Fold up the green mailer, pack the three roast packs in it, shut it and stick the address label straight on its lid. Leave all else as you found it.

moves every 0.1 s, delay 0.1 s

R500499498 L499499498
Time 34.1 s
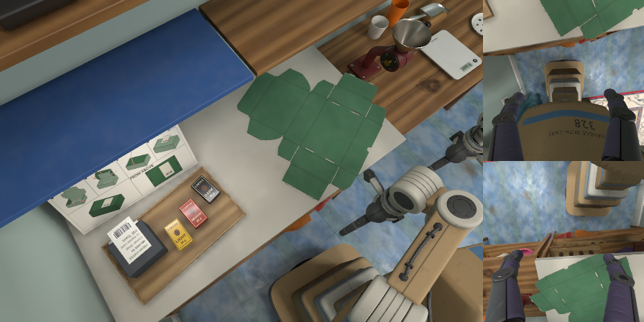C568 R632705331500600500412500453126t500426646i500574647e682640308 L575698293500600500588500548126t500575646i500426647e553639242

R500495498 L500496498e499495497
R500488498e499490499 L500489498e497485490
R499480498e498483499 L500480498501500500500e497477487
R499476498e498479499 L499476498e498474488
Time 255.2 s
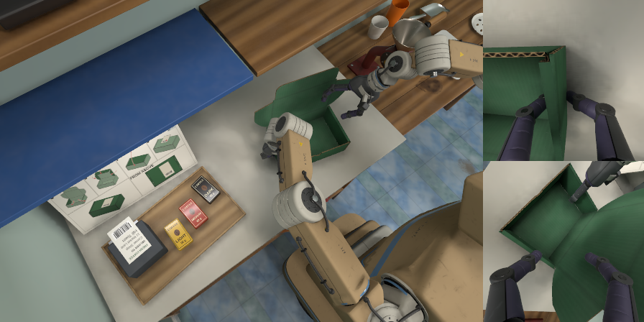C568 R570716384451587502422455543070t500457646i500543646e658662377 L527751361507598518408514463003t500510644i500491645e529672293

hold
R507498504510491499500t500506500i500494500 Lt500484492i500525486
R513497509521482499500t500512500i500488500 L501498498t500494497i500509496
R515495511525479499500t500512500i500488500 Lt500501500i500499500
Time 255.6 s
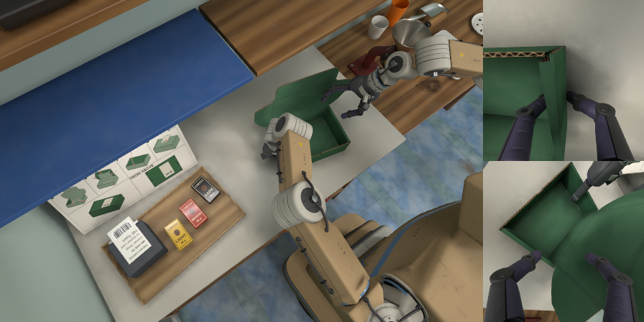C568 R571716385451587504420453536068t500458646i500542646e659661377 L526751361507598518408514463003t500510644i500491645e529672293

R515495511525479499500t500512500i500488500 L501497498t500503500i500497500
R515496511524478499500t500503500i500496500 L501495498t500504500i500496500
R515496512524478499500t500512497i500483496 L501490498t500519501i500481501
R514496512524479499500t500504499i500496499 L502475499t500530501i500470501
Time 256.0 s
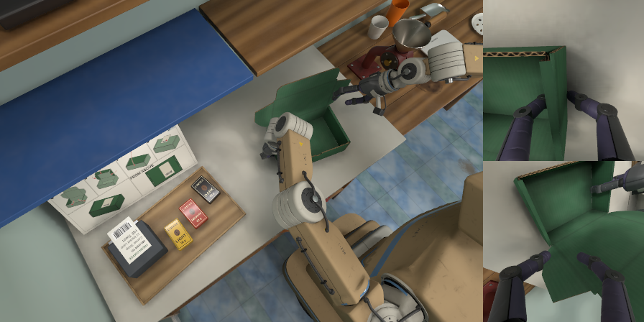C568 R578714391448583520415449490041t500472646i500529646e668659379 L527750360507598518408514463010t500514644i500487645e529671293

R514496511524479499500t500513496i500483495 L502459499t500523501i500475501
R515496511525478499500t500497501i500504502 L499450496
R515496511525478499500t500496502e528504504 L494451490501499501500i500495500
R515496511524479499500 L481468477502497503500
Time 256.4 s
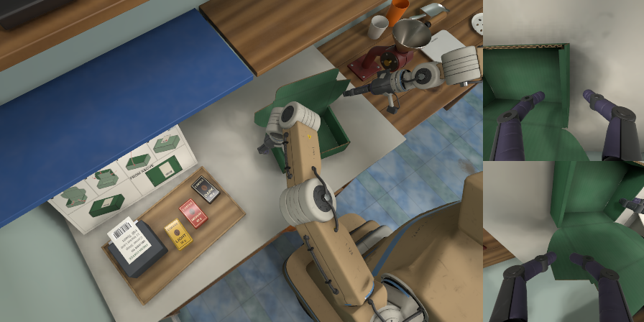C568 R584713397440574531425462446019t500481644i500517643e679660381 L526735361507598518408514463063t500540646i500461647e533663293

R514496512524478499500 L468484465503496504500t500501500e464485462
R513496511524478499500 L462495460504495504500e459492456
R513497511523480499500 L461498459504495504500e464497456
R509497507515487500500 L460499459504495505500
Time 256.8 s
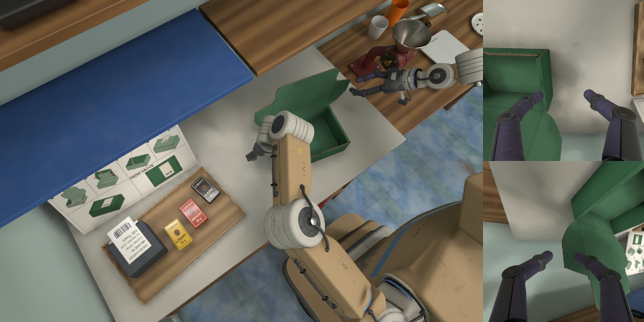C568 R589712402430563535447488416033t500475646i500525646e692663382 L514726349501597523410511458065t500541646i500459647e520656278

L461499460504495505500
L461499460504494505500
L460499459503494505500
R501499499 L461499460503495505500
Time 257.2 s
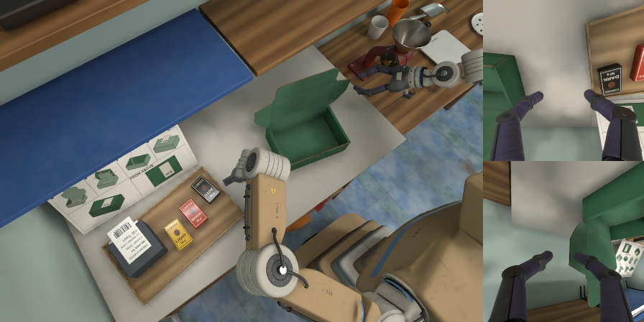C568 R591711404427558534458500409034t500475646i500525646e698666382 L494726330490595530413507451066t500542646i500459647e506658253

L461499460504495505500
L462499461504495505500e492508462
L461499460503495505500
L461499460503495505500
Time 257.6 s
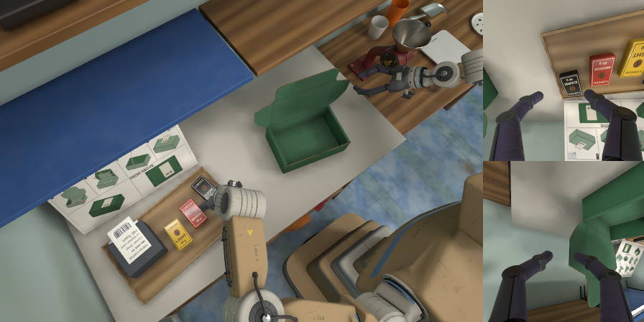C568 R591711404427558534457500409034t500475646i500525646e698667383 L479726315483592534416504446066t500542646i500459647e502661238

L461500461504494505500
L461503461504495506500
L463507463503495505500
L471520471502496504500
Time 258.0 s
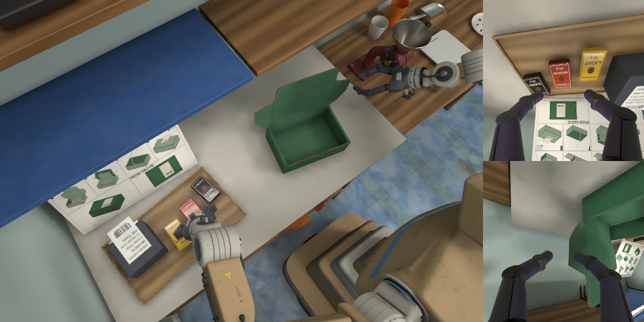C568 R591711404427558534457500409034t500475646i500525646e698667383 L461727298474589538420502440066t500542646i500459647e500668222

L480531480
L490523489501499502500
L497509495
hold
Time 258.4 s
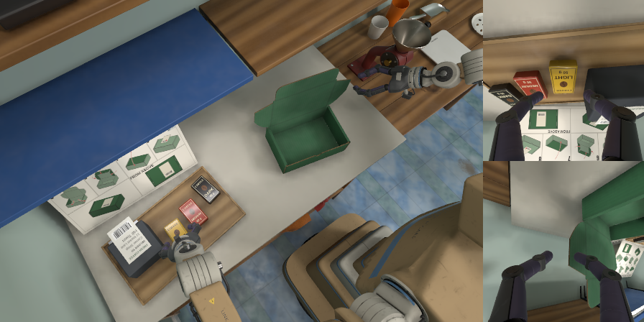C568 R591711404427559534457500410034t500475646i500525646e698667383 L451737289469587539422500437063t500539646i500459647e500676215

Lt500504501
hold
Lt500505501
L501502500t500501500i500501500
L500511500500503499500t500496500i500506500
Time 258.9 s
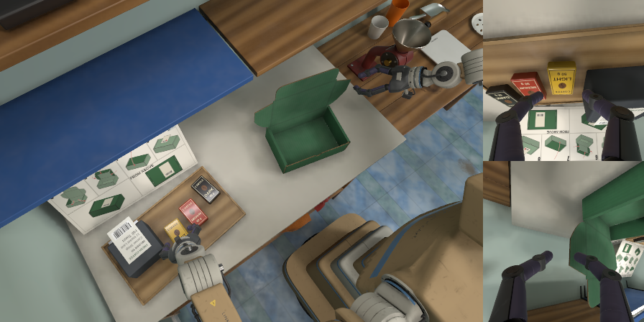C568 R592711404427558534457500410034t500475646i500525646e698667383 L451738288468587539422499437062t500539646i500459647e500677215

L499520500500505499500t500492499i500512499
L499522501500504500500t500502500i500502500
L500518501i500498500
L501509500t500509501
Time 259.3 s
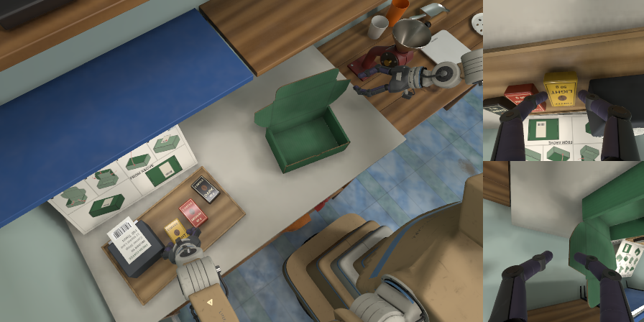C568 R592711404427559534457500410034t500475646i500525646e698667383 L451746289470587539420499441052t500533645i500464646e500680215

Lt500509501i500497500
Lt500508501
Lt500508500i500499500
L499501499t500498500i500505500
L499502499t500496500
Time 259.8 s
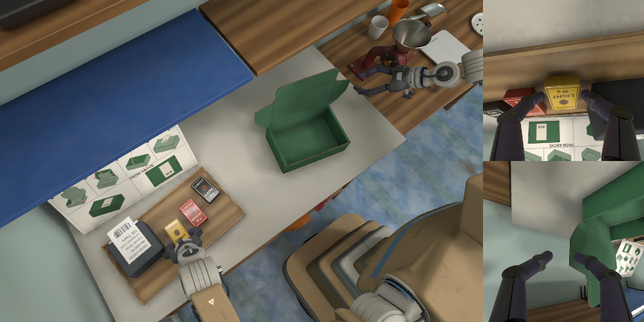C568 R592711405427558534457500410034t500475646i500525646e698667383 L451747289469587539420499441058t500536646i500462646e500680214

Lt500496500
L500501500t500496500i500500501
Lt500500501i500501500
Lt500495499i500511498
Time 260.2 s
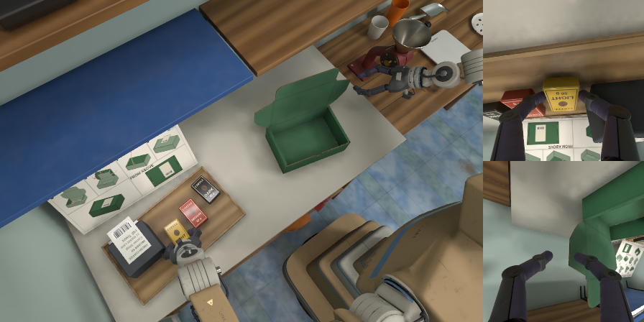C568 R591711404427559534457500410034t500475646i500525646e698667383 L451748288470587539420499441050t500531646i500465647e500680214

L501500501t500490497i500521495
Lt500485496i500525493
Li500524494
Li500524494
hold
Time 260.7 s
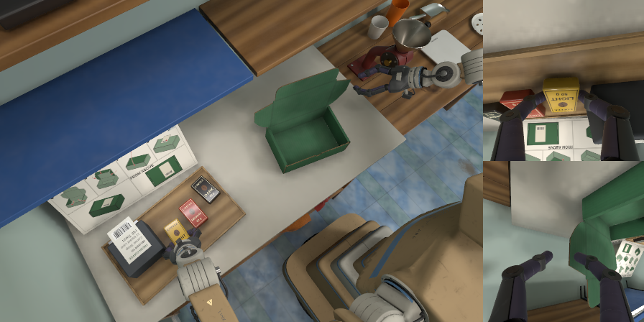C568 R591711404427559534457500410034t500475646i500525646e698667383 L451748288470587540419499441046t500530645i500467646e500681214

hold
L506476502
L511453504
L519447509500501499500
L527451514
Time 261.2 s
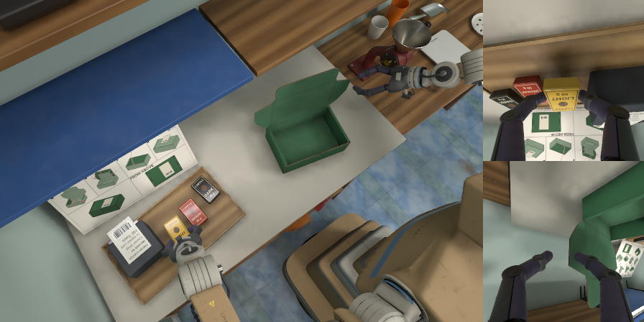C568 R591711404427559535457500410034t500475646i500525646e698667383 L453736290470587540419500441046t500530646i500467646e500678214

L536465522500502500500
L543480528500503500500e501481516
L547490531500503500500
L548495531500503499500
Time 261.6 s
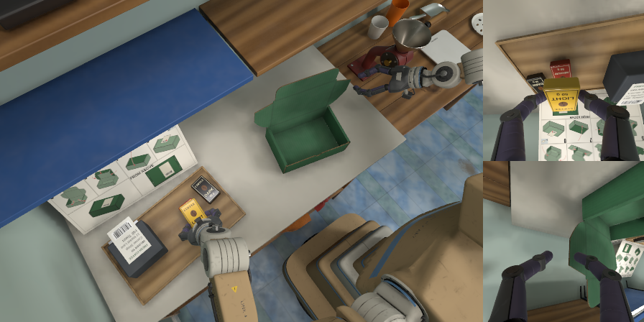C568 R591711404427559535457500410034t500475646i500525646e698666383 L468724300471587541418499443046t500530646i500467646e501670219

L548498532500504499500
L547498532500504499500
L548498533500504499500e505482535
L548498533500504500500e508481538
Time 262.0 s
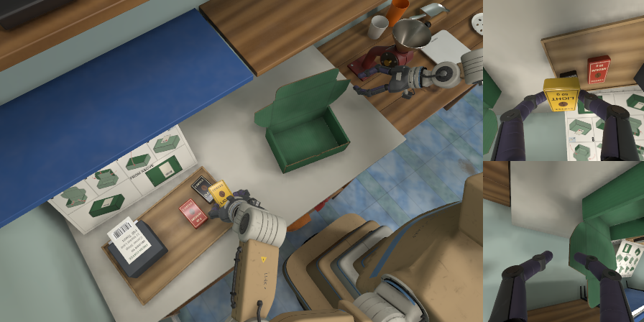C568 R591711404427559535457500410034t500475646i500525646e698666383 L489724314474587542415500447046t500530646i500467646e501664230

L546498532500503500500e509484540
L546499532500503499500e512486542
L546499532501504499500e515488543
L546499531501504499500e518490542
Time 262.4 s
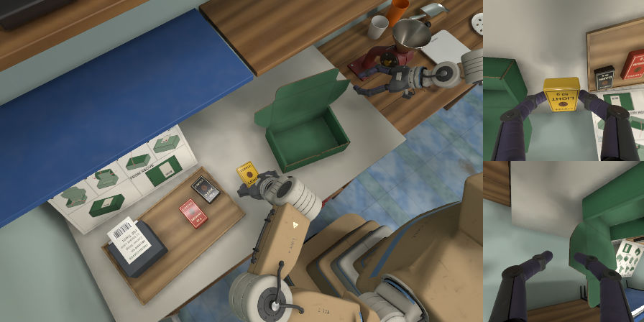C568 R592711405427559535457500410034t500475646i500525646e698666383 L508724328475587543413499451046t500530646i500467646e505657247

L546499531500503500500
L545499531500503500500
L545500532501504500500
L544500532501504499500
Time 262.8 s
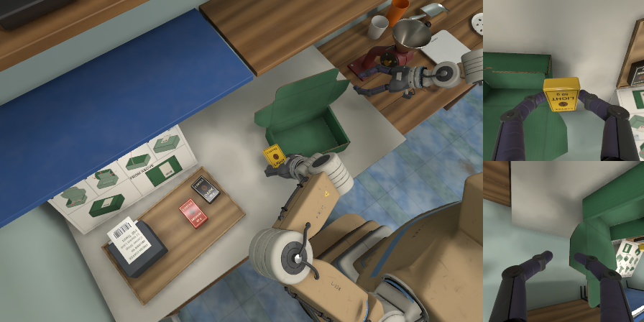C568 R592711405427559535457500410034t500475646i500525646e698666383 L530725344478587544410499456046t500530646i500467646e518652270

L545500532501503499500e532498537
L544499531501503500500e536498535
L543499531501504500500e537502533
L542502530501504500500e537506530
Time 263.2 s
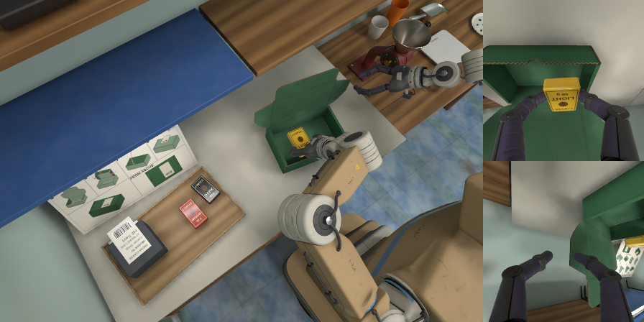C568 R592711405427558534457500410034t500475646i500525646e698666383 L550725359480587545408500460046t500530646i500467646e533651286

L536511525501503500500
L528518519501502500500
L516514511
L506506504501501500500
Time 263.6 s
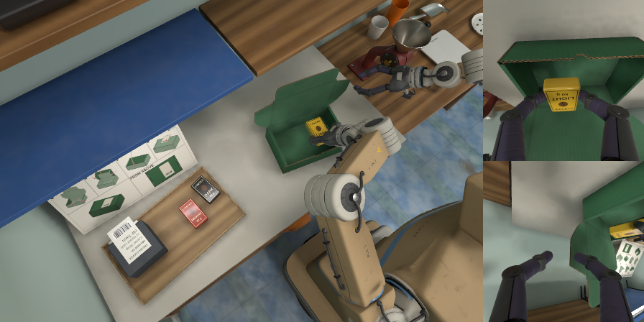C568 R592711405427559534457500410034t500475646i500525646e698666383 L563731368481587546407500463046t500530646i500467646e544656295

hold
hold
hold
hold
hold
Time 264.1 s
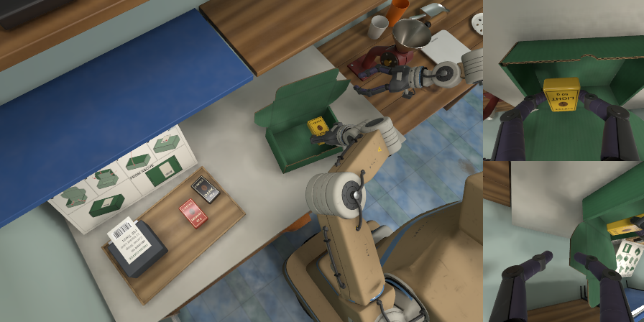C568 R592711405427558534457500410034t500475646i500525646e698666383 L563732369482587546407500464046t500530646i500467646e544656295

hold
L499498498
hold
L499498499
Lt500484496
hold
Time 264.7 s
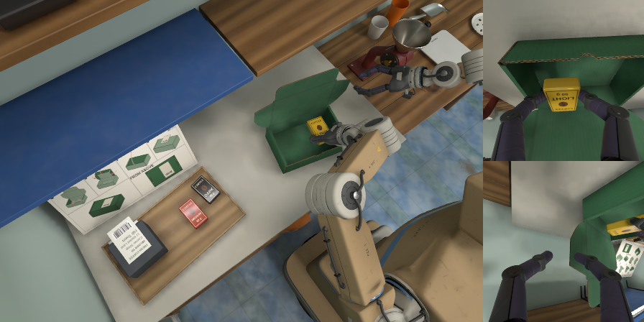C568 R592711405427558534457500410034t500475646i500525646e698666383 L563732369482587546407500464046t500530646i500467646e544656295

L500501498
L500513498
L501526498
L501531498
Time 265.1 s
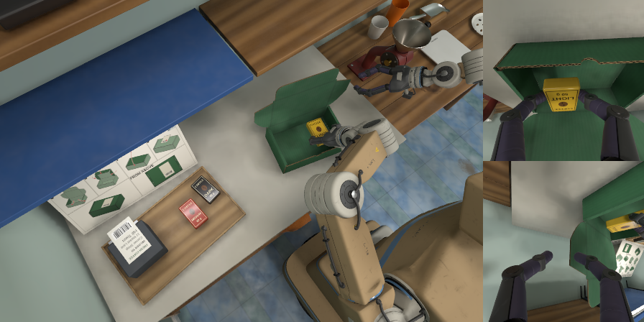C568 R592711405427558534457500410034t500475646i500525646e698666383 L563738369482587546407500464046t500530646i500467646e544660297

L501530498
L500522498
L500513498
L500505498
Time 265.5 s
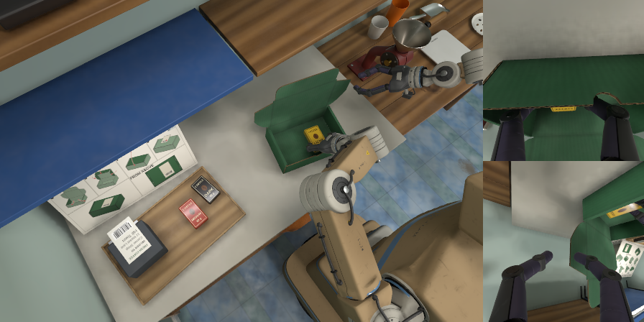C568 R592711405427558534457500410034t500475646i500525646e698666382 L563748369482587546407500464046t500530646i500467646e543666299

hold
hold
hold
Lt500488497i500518496
L499497499t500496499i500506499
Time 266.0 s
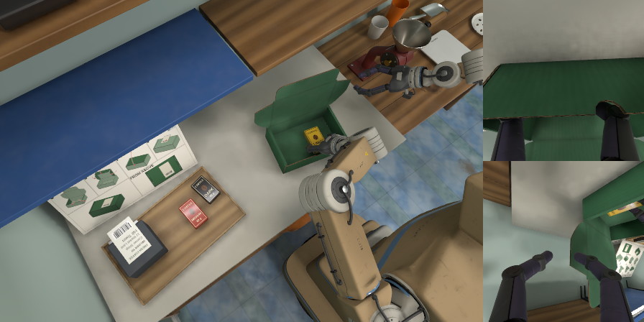C568 R592711405427558534457500410034t500475646i500525646e698666382 L563749369482587546407500464046t500530646i500467646e543667299

L499496499t500501500i500499500
L499492498t500503500i500497500
L498476497t500505500i500495500e501486495
L494459495t500511500i500491500e499475489
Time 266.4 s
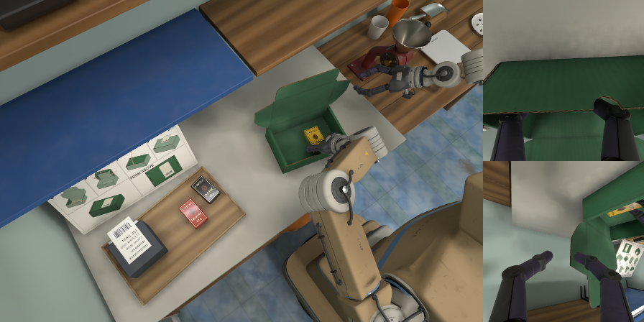C568 R592711405427558534457500410034t500475646i500525646e698666383 L563747369482587546407500464050t500532646i500465646e543666299

L484455490499499499500t500509500i500494500e491473483
L473460484498497499500t500505500i500497500
L463475478498496499500
L456490473498496499500
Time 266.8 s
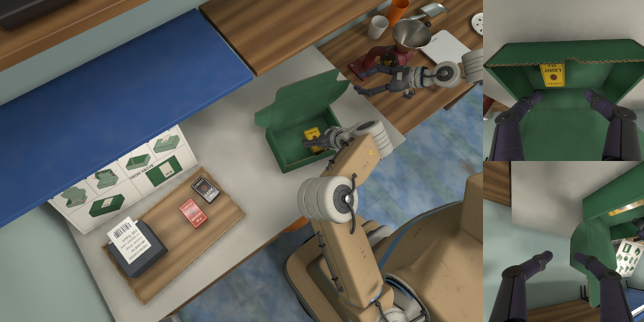C568 R592711405426558534457500410034t500475646i500525646e698666383 L556730365481587545408500462066t500542646i500458646e539655291

L452497471497496498500
L452498471497495498500
L453498471497495499500e473501472
L454499472497496499500e476501472
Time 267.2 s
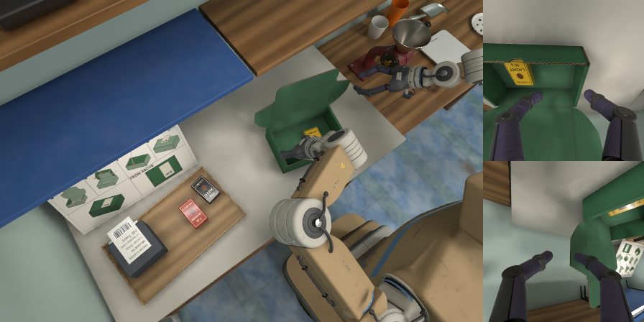C568 R592711405427558534457500410034t500475646i500525646e698666383 L536728354481589541410501456066t500542646i500458646e523654279

L453498471497495499500e476504471
L453498471498495499500e479505472
L454499472498496499500e482505472
L454499472497495499500
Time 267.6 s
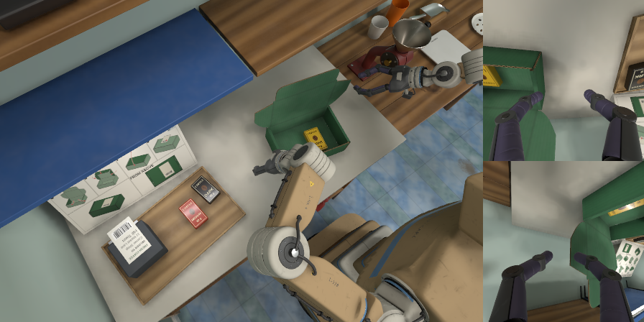C568 R592711405427558534457500410034t500475646i500525646e698666383 L516728341480591537413501450066t500542646i500458646e513655266

L454498472497495499500
L454498472497495499500
L454499472498495499500
L454498471498495499500
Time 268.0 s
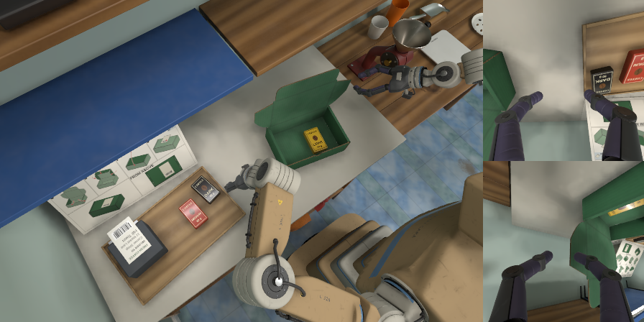C568 R592711405427558534457500410034t500475646i500525646e698666383 L493728328480593531417501444066t500542646i500458646e505658251

L454498471497495499500e496502488
L454499472497495499500e498501492
L455500473498495500500
L458504474498495500500
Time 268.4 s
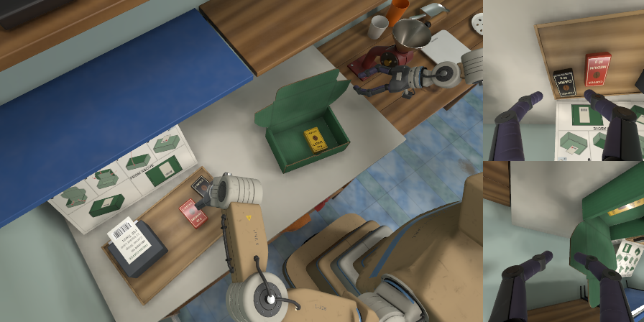C568 R591711404427558534457500410034t500475646i500525646e698666383 L474728317481594527421501439066t500542646i500458646e504659247

L468519479498496500500
L481531487498498500500
L491524494
L498509498
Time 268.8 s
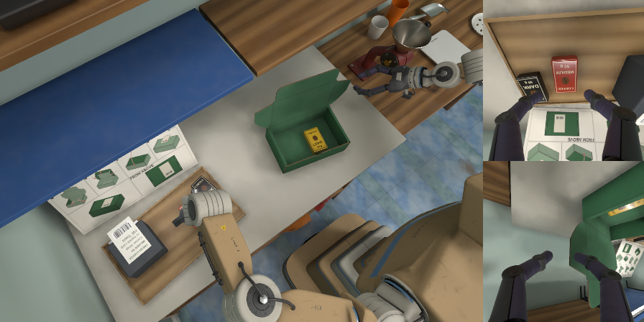C568 R591711404427559534457500410034t500475646i500525646e698666383 L460736308481595523424501435066t500542646i500458646e501665246

L501501499
hold
hold
hold
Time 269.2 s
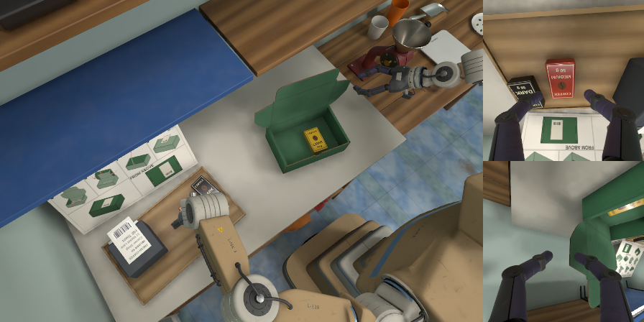C568 R591711404427559534457500410034t500475646i500525646e698666383 L459739308480595523424500435066t500542646i500458646e501666245

hold
hold
L503498500
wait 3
L499509504500499500500
